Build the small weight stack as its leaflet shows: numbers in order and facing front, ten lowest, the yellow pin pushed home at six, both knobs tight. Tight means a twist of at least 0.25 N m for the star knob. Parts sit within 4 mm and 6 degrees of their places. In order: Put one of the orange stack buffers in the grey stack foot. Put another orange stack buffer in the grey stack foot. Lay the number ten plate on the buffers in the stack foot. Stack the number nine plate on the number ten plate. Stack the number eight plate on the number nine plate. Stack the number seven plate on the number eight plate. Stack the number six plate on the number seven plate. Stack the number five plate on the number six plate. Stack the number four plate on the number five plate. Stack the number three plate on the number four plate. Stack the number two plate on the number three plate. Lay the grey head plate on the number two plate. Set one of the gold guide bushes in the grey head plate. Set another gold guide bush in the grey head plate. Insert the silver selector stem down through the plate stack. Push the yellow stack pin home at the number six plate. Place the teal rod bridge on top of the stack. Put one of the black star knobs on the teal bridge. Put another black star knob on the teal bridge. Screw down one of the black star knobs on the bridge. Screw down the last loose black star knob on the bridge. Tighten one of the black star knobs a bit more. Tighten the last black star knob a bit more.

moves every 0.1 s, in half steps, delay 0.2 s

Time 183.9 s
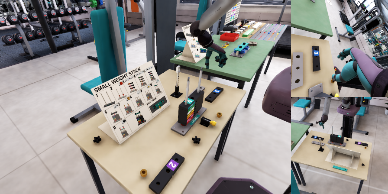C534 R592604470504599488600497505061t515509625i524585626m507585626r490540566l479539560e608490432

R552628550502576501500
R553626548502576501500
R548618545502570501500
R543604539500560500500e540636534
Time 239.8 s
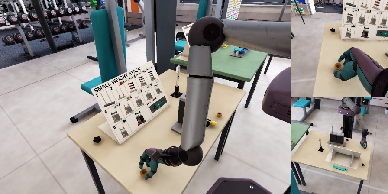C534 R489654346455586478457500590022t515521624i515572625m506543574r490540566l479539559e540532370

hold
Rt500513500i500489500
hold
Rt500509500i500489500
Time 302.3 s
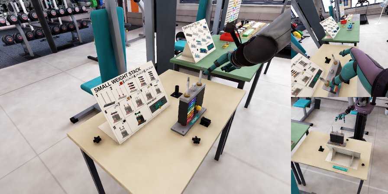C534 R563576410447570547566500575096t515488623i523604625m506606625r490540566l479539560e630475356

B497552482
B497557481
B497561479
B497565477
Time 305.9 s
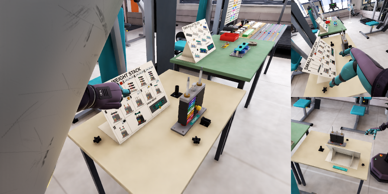C534 R459575367474570566593500537096t515488623i523604625m506606625r490540566l479539560e494475289

B540554476
B538551477
B534547479
B530542481
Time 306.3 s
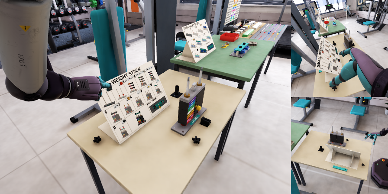C534 R443576380479570568595500530096t515488623i523604625m506606625r490540566l479539560e473475298

B526536484
B521529487
B516522490
B510515494
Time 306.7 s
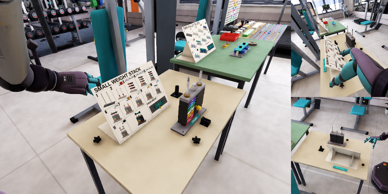C534 R432576389482570569597500525096t515488623i523604625m506606625r490540566l479539560e458475306

B505507497
B506502498
B514500495
B526501491
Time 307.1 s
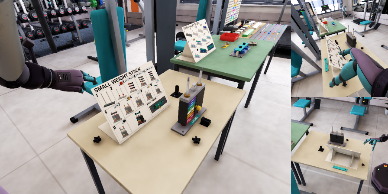C534 R430575391483570569597500524096t515488623i523604625m506606625r490540566l479539560e455475308

B538502488
B548503485
B555503482
B560503480
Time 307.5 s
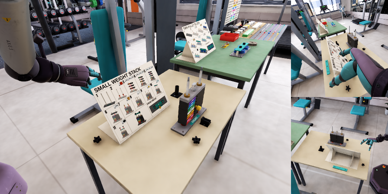C534 R433575405485570570598500521096t515488623i523604625m506606625r490540566l479539560e455475322

B562503480
B561503480
B557502481
B552502483
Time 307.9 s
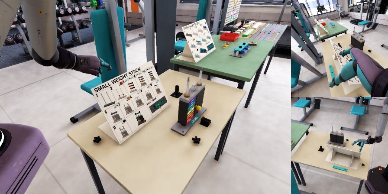C534 R439576427489570570599500516096t515488623i523604625m506606625r490540566l479539560e456475339

B544502486
B534502489
B522501493
B510501496
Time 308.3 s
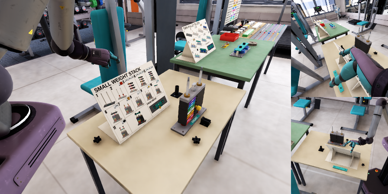C534 R446576448493571571599500511096t515488623i523604625m506606625r490540566l479539560e459475361

hold
hold
hold
hold
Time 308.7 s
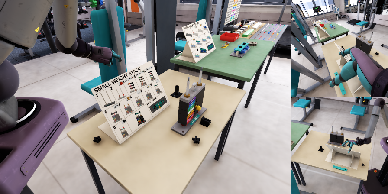C534 R446575449493570571600500510096t515488623i523604625m506606625r490540566l479539560e459475363

hold
hold
hold
R501504511496504499500t500509501i501491500m500490500
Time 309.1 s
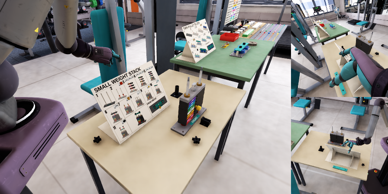C534 R446576449493570571600500510096t515488623i523604625m506606625r490540566l479539560e459475364

R506510529492510500500t500511501i501489500m500488500
R514520560482518499500t500515501i500489500m500488500
R519526587473526499500t500513500i500490500m500488500e487544582
R522540606466536501500t500513500i500488500m500488500e484568606
R521558608460542503500t500506500m500489500e480592621
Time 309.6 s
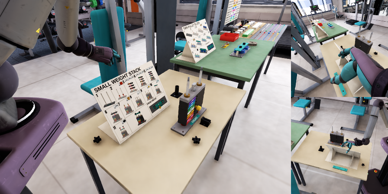C534 R448578456498575566600500503077t515501624i524592625m506594625r490540566l479539560e458479372

R517584588456546508500t500506500i500496500m500495500e475612626
R511610563456546510500t500502500m500499500e472626619
R506634537457546513500t500509500i500497500m500497500r500500499l500501499e471642608
R504652522458546515500t500502500i500498500m500498500r499500500
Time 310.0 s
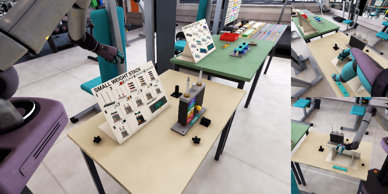C534 R452589472510588546598500479056t515511624i524582625m506582625r490540566l479539560e454496392

R502660515460546518500t500509499i500494499m500494499r500500498l500500498
R502660509461546520500t499498500i500501500m500500499r500500501l500500501
R497652495465542519500i500501500m500501500
R491638474472536519500
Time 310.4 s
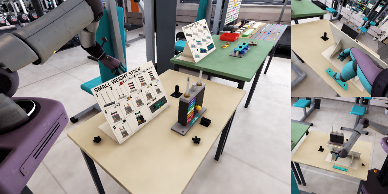C534 R453615476510598520588501453045t515518624i524578625m506578625r490540565l478539558e448523408

R482610453479526515500
R476580439487518509500t500499500
R475548441495510505500
R479528450
